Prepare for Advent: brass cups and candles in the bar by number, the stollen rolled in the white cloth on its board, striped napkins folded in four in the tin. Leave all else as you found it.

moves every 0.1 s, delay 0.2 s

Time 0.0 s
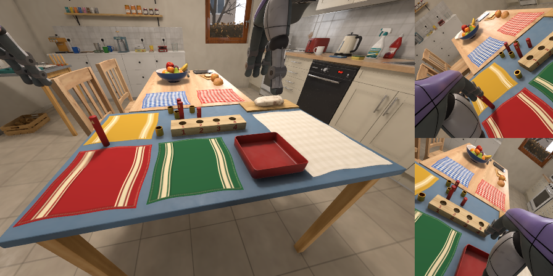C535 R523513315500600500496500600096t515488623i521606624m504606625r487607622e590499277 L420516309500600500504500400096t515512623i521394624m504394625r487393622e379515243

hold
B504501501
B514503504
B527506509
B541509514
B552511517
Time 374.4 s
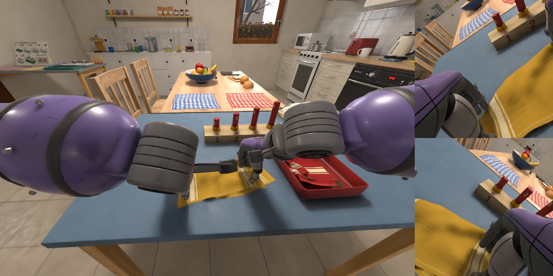C535 R528582320500600501478499598040t515519624i521574626m504574625r487574621e606525273 L486582309500600502522502403040t515481625i521426626m504426625r487425621e416530286

R500506500 L500507500
R500505500 L500506500
R500503500 Lt501499499
hold
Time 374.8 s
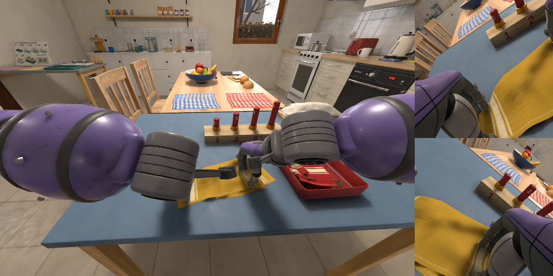C535 R528585320500600501478499598040t515519624i521574626m504574625r487574621e606526273 L486585309500600502522502403040t514481625i521426626m504426625r487425621e416531287

hold
hold
L499499500
L499496500
L500492498
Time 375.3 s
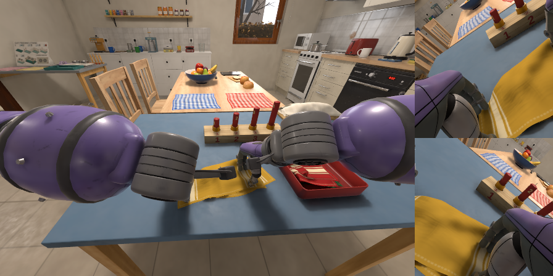C535 R528585320499600501478499598040t515519624i521574626m504574625r487574621e606526274 L486585309500600502522502402040t515481624i521426625m504426625r487425621e416531287

L502491495
Rt501501500 L503495492e503492501
L503500490e504496502
L502504492
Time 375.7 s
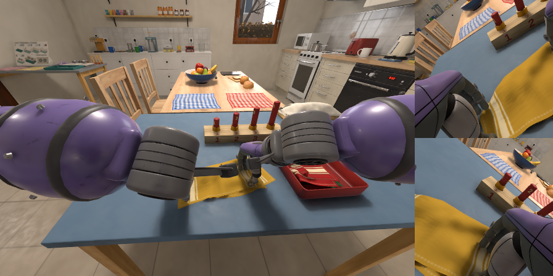C535 R528585320500600500478499598040t515519624i521574626m504574625r487574621e606526273 L486582307500600502522502403040t515481624i521426625m504426625r487425621e416529287

L502507495
L501508498
L500508499
L500505500
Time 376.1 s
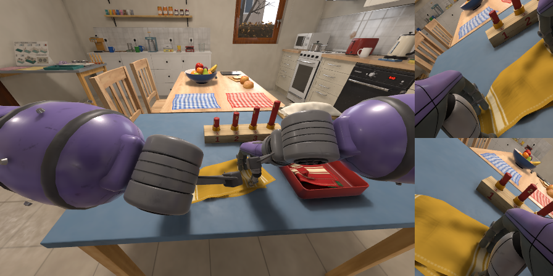C535 R528585320500600500478499598040t515519624i521574626m504574625r487574621e606526273 L487584304500600502522502403040t515481624i521426625m504426625r487425621e418530287

hold
Lt500500501
hold
Rt500503500i500497500m500497500r500498500 Lt500498500i500503500m500502500r500503500
Rt500505500i500494500m500495500r500496500 Lt500495500i500505500m500505500r500505500
Rm500495500r500496500 Li500505500
Ri500494500m500495500r500496500 Li500505500m500505500r500505500
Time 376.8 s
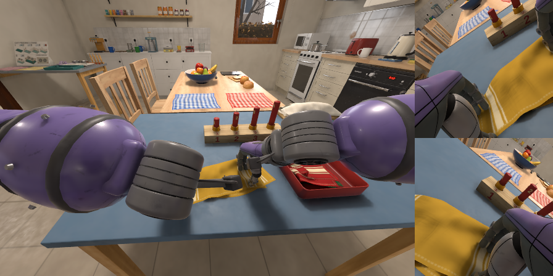C535 R528585320500600500478499598038t515519624i521573626m504573625r487573621e606526273 L487585304500600502522502403038t515480624i521427625m504427625r487427621e418531288

Rt500504500i500494500m500495500r500496500 Lt500495500i500506500m500505500r500505500
Rt500504500i500494500m500495500r500496500 Lt500494500i500506500m500505500r500505500
Rt500505500i500494500m500495500r500496500 Li500506500m500505500r500505500
Rt500505500i500494500m500495500r500496500 Lt500493500i500506500m500505500r500505500
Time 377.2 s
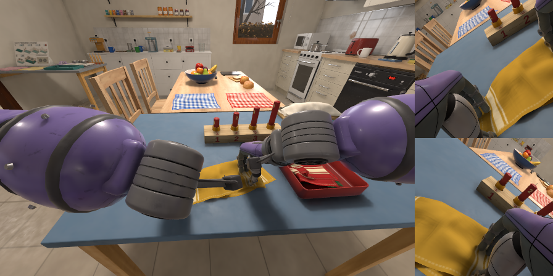C535 R528585320499600500478499598028t515523624i521566626m504566625r487568621e606526273 L487585304500600502522502402029t515478625i521433626m504434625r487433621e418531288

Rt501506500i500494500m500495500r500496500 Lt500493500i500506500m500505500r500505500
Rt501506500i500493500m500495500r500496500 Lt500492499i500507499m500505500r500505500
Rt501506500i500493500m500495500r500496500 Lt500491499i500507499m500505500r500505500
Rt500507500i500492499m500494500r500496500 Lt500492499i500506500m500505500r500505500
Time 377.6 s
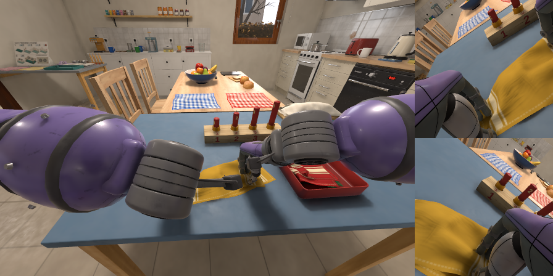C535 R528584320499600501478499598018t515526625i521559626m504560625r487563621e606526273 L487584304500600502522502402018t515474625i521440626m504440625r487439622e418530288

Rt500507500i500492499m500494500r500496500 Lt500493499i500504500m500505500r500505500
Rt500503499i500491498m500494500r500496500 Lt500493500i500505500m500505500r500505500
Rm500494500r500496500 Lt500494500i500506499m500505500r500505500
Rt500504499i500496499r500495500 Lt500492500i500506499m500505500r500505500
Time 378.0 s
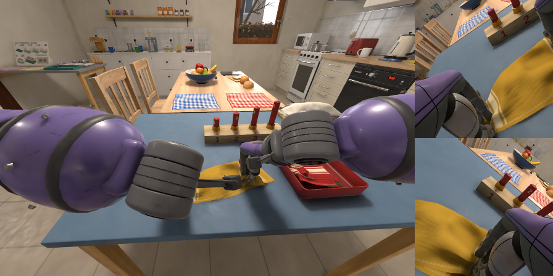C535 R528584320499600501478499598008t515530625i521553626m504553626r487558621e606526273 L487585304500600502522502403006t515468625i521447626m504446625r487446622e418531288

Rt501511498i499496499m500499499r500491500 Lt500490499m500505500r500505500
Rt502518495i499493497m501498497 Lt500489499i500503499
Rt502522493i498490496m501496497 Lt500488498
L499504501t501487496i499506498m500503498
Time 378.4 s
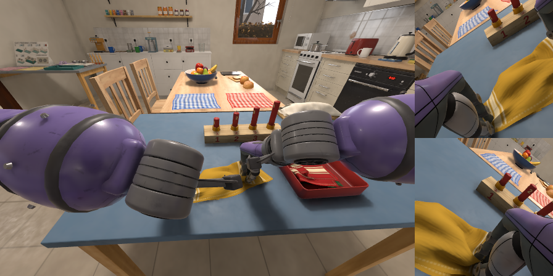C535 R528584320499600501478499598001t515533625i521548625m504550626r487550622e606526273 L487584304500600502522502402000t515465626i521451625m504451626r487452622e418530288

Lt502480493i498509496m501506497
Ri500490496 Lt502475491i498513495m501508496
hold
Lt502476491
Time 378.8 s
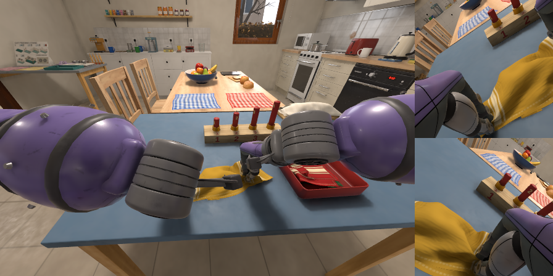C535 R528585320499600501478499598000t514534624i520548625m504550625r487547621e606526274 L487584304500600502522502402000t515463626i521451625m504451626r487453622e418530288

hold
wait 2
R501500500 L500501502
R501497501 L500498503
R501492501500501500500 L500493504500501500500
